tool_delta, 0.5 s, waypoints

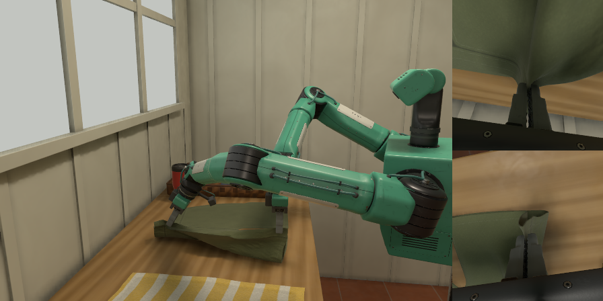R 160 481 1062, -1 100 0, -16 0 -99, 2. L -203 513 1197, -49 87 8, -16 0 -99, 4. Base. Camera 585, 0 21 98, 100 1 0

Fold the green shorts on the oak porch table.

R499447450500501500498 L485468475501500500496 B500500500
